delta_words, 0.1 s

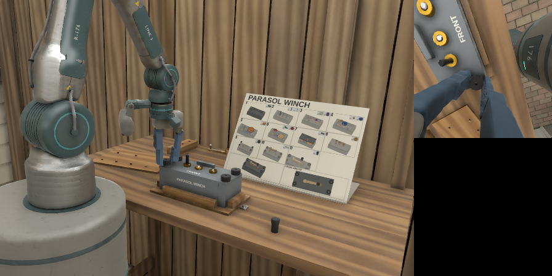R -121 368 1048, 1 100 0, -93 1 -37, 26. Base. Camera 465, 1 27 96, 100 -4 0

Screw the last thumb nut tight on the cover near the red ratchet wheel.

R left 1 down 3 away 7 tipaway 1 cw 29 close 5 B500500500
